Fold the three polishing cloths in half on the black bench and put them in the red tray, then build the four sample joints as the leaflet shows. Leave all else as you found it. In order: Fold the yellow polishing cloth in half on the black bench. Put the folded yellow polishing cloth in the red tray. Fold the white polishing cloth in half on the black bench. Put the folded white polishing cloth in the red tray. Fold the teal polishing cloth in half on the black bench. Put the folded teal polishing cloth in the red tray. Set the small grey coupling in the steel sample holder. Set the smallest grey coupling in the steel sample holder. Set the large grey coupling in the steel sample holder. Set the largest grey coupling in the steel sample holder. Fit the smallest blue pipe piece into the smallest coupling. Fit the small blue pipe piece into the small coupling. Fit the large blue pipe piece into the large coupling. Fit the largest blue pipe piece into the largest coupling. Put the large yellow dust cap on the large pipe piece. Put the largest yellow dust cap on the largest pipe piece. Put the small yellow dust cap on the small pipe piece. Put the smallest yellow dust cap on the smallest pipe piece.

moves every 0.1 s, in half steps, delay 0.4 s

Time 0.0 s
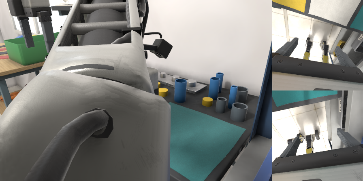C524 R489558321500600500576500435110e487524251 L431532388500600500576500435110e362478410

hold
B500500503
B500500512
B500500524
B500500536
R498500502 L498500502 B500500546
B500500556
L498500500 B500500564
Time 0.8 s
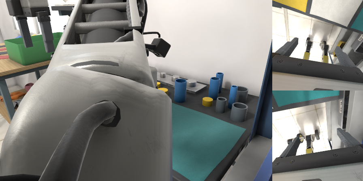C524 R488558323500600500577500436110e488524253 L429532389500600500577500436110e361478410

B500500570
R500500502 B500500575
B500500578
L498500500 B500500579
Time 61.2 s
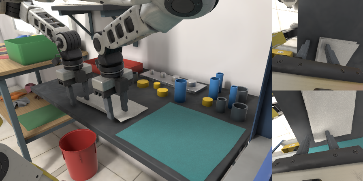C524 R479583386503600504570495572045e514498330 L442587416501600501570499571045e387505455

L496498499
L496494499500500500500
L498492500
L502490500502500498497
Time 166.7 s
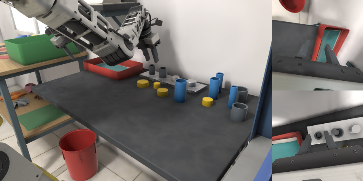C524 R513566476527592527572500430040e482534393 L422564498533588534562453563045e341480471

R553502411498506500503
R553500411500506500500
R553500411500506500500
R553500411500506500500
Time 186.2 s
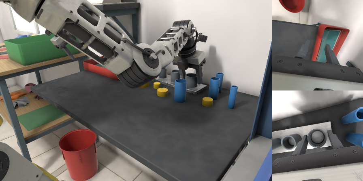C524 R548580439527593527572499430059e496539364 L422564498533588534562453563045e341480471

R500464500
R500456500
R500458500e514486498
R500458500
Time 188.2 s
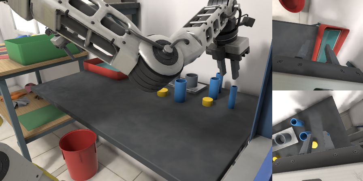C524 R569563403531593521556500417032e503532341 L422564498533588534562453563045e341480471

hold
hold
R500516500
R500532500
R500538500
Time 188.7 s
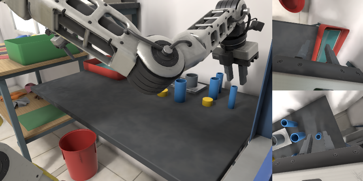C524 R571565398531593521556500417032e503531338 L422564498533588534562453563045e341480471

R500534500
R500536500
R500536500
R500530500
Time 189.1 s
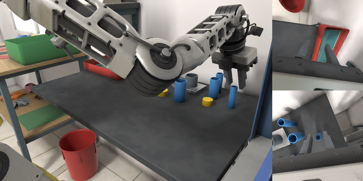C524 R571569398531593521556500417032e502532338 L422564498533588534562453563045e341480471

R500520500
R498510500
hold
R500500500
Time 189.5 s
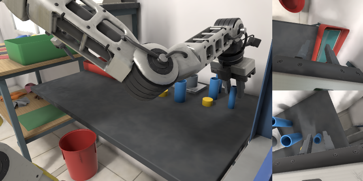C524 R571577398531593521556500417032e501535339 L422564498533588534562453563045e341480471

R502500500500500500479
hold
hold
hold
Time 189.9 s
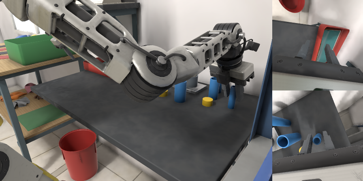C524 R571579398531593521556500417032e500535339 L422564498533588534562453563045e341480471

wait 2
R500472500
R500446500
R500432500
R500436500
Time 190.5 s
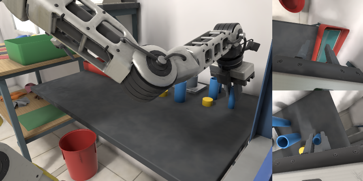C524 R571579398531593521556500417019e500535339 L422564498533588534562453563045e341480471

R500436502
R498438502
R491456509
R485474523500498500500
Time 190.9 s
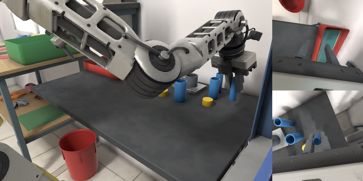C524 R571569398532593521556500417019e502533338 L422564498533588534562453563045e341480471

R469490545500496500500
R452496566500494500500
R445500575500494500500
R443500578500494500500
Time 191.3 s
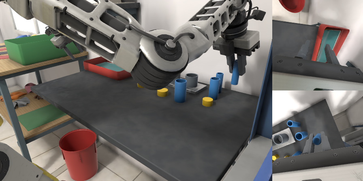C524 R570557399532593521556500417019e505529339 L422564498533588534562453563045e341480471

R443500578500494500500
R443500578500494500500
R443500578502494502500
R445500577502494502500
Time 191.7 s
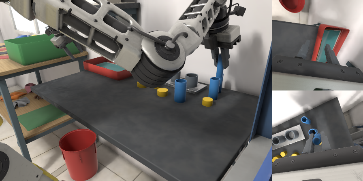C524 R561556412531593522559500419019e504531345 L422564498533588534562453563045e341480471

R445500577500494500500
R445500577500494500500
R443500578500494500500
R443500576500494500500
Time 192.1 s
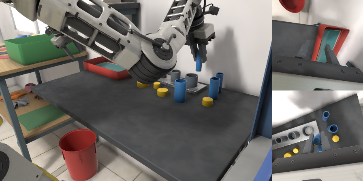C524 R547556430529593524563500422019e502534359 L422564498533588534562453563045e341480471

R443500576502496500500
R445500575502494500500
R445500577500494500500
R445500577500494500500
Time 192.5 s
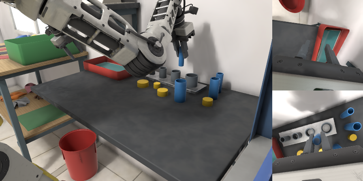C524 R537556445528593524566500425019e499534369 L422564498533588534562453563045e341480471

R443500578500494500500
R447502573500494500500
R460510553502496500500
R476520530502498500500
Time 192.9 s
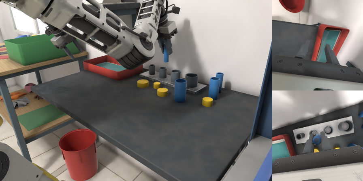C524 R525556461527593526568500427019e493533383 L422564498533588534562453563045e341480471

R490524514
R497524505500498500500
R500522500
R502518498
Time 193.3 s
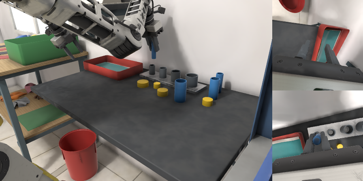C524 R514557476527593527571500430019e486529394 L422564499533588534562453563045e341480471

R502510500
R500504500
hold
hold
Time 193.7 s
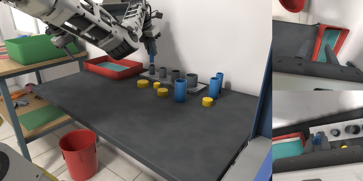C524 R512562478526593527572500431019e484531395 L422564498533588534562453563045e341480471

R500506500
R500512500
R500516500
R500516500
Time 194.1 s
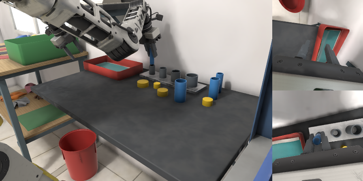C524 R513563478526593527572500431019e484531395 L422564498533588534562453563045e341480471

R500516500
R500514500
R500514500
R500514500
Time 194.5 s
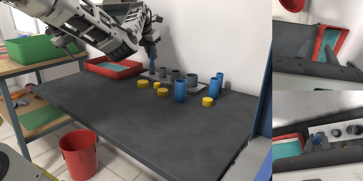C524 R513566478526593527572500431019e484532394 L422564498533588534562453563045e341480471

R500514500
R498514498498500500500
R497518496
R497522494496500503500
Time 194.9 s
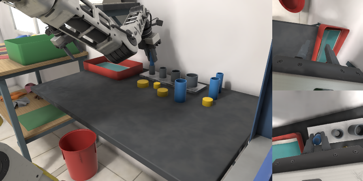C524 R513569478526593527572500431019e483533394 L422564498533588534562453563045e341480471

R497524494
hold
hold
R497520496
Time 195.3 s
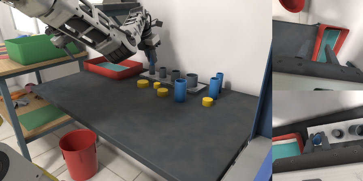C524 R512570478527592527572500431019e483533394 L422564498533588534562453563045e341480471

R497514496
R500510498498500502500
R500506498
R500504498500500500500
R500502498
hold
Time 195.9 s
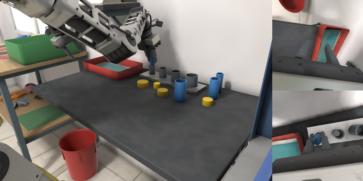C524 R512570478526593527572500431019e483533394 L422564498533588534562453563045e341480471

R500500500
hold
hold
hold
R500498500
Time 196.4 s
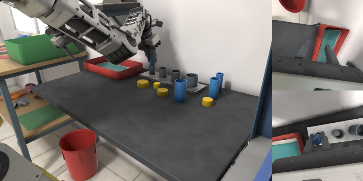C524 R512570478526592527572500431019e483533394 L422564498533588534562453563045e341480471

hold
R500496500
hold
hold
R500498500
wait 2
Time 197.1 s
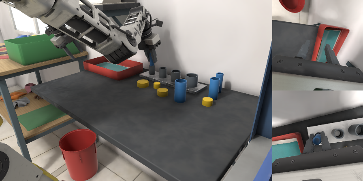C524 R512569478526593527572500431019e483533394 L422564498533588534562453563045e341480471

hold
R502492500
R500484500
R500480500
R500482500
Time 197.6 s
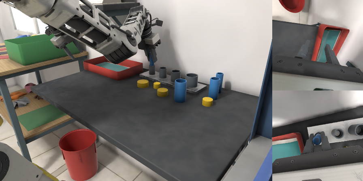C524 R512569478526593527572500431019e483533394 L422564498533588534562453563045e341480471

R500482500
R500482500
R500488500
hold
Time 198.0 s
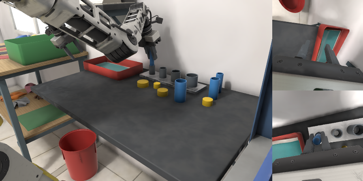C524 R512566478526593527572500431019e484532394 L422564498533588534562453563045e341480471

R500506500
R500514500
R500520500
R500520500
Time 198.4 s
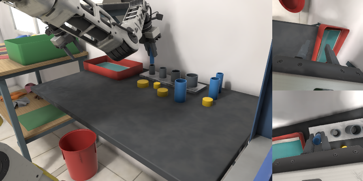C524 R513563478526593527572500431019e484531395 L422564498533588534562453563045e341480471

R500518500
R500514500
R500514500
R500514500
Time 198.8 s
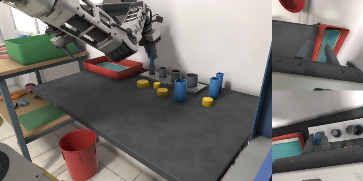C524 R513566478526593527572500431019e484532394 L422564498533588534562453563045e341480471

R498514500
R498514498498500500500
R497518496
R497524494496500503500
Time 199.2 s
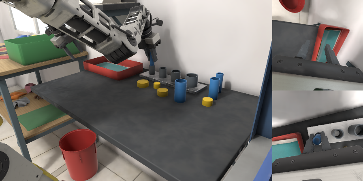C524 R513569478526593527572500431019e483533394 L422564498533588534562453563045e341480471

R497530494497500505500
R495536493495500505500
R495538493
hold
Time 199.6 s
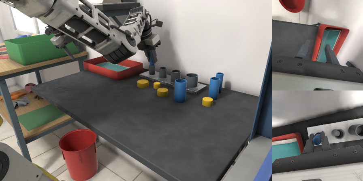C524 R513570478527592527572500431019e483533394 L422564498533588534562453563045e341480471

hold
hold
R497524494496502503500
R497516496
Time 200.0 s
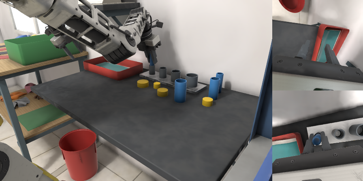C524 R512570478526593527572500431020e483533394 L421564498533588534562453563045e342480471

R500508498498500500500
R500502500500500500512
hold
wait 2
R500498500
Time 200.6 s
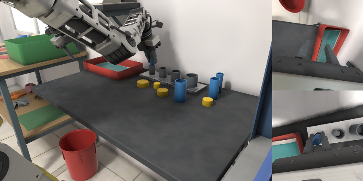C524 R512570478526593527572500430019e483533394 L422564498533588534562453563045e341480471

hold
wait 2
R500484500
R500466500
R502458502
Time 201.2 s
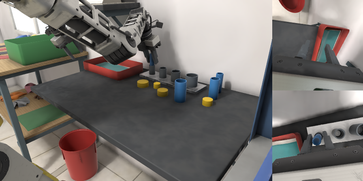C524 R512571478526593527572500430031e483533394 L422564498533588534562453563045e341480471

R502460500
R500458500
R502462498e512484502
R514476488
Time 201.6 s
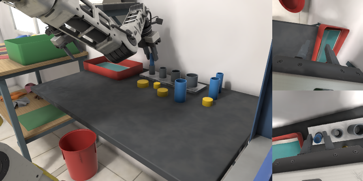C524 R512566478526593527572500430031e483532394 L422564498533588534562453563045e341480471

R532492475
R552502455500502500500
R570502440500504500503
R579500433500504500500
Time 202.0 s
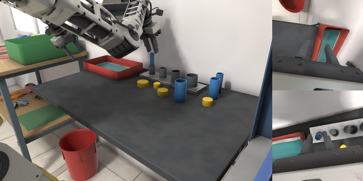C524 R513557478526593527572500430031e485529395 L422564498533588534562453563045e341480471

R579500435500504500500
R577502435498504500500
R577500435498506500500
R579500433
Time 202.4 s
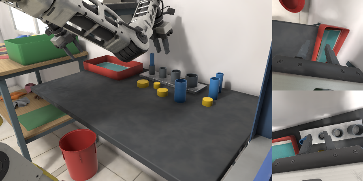C524 R525557467527593527570500429034e491530388 L422564498533588534562453563045e341480471

R579500433500504500500
R579500433500506500500
R577502435500506500503
R577500435500504500500
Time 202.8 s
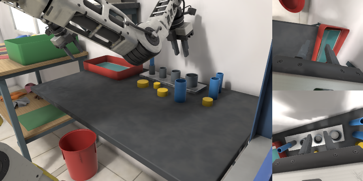C524 R544557451528593525568500426034e499529376 L422564498533588534562453563045e341480471

R575502436500504500500
R561514448
R541528465
R522534482
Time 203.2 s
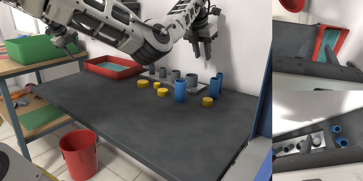C524 R561557437528593524565500424037e504526368 L422564498533588534562453563045e341480471

R505534495
R498522500
hold
R500500500
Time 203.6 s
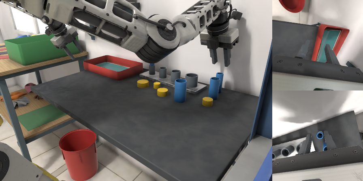C524 R571561429528593524564500423037e506525365 L422564498533588534562453563045e341480471

hold
R500502500
R500514500
R500528500
R500536500
R500536500
